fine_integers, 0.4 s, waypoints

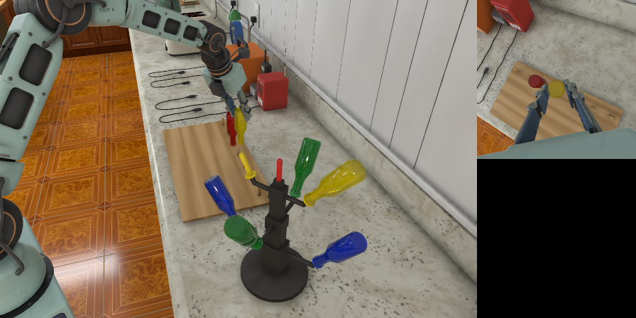R 708 185 168, 42 12 -90, 27 -96 0, 37. Base. Camera 101 -559 680, 51 64 -58, 77 -64 -2
70840,18486,16759,-29708,-4152,-6915,3706,0,0,0

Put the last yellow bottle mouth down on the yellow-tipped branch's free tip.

71811,11615,28767,-29746,-4183,-6892,3313,3,-2,1
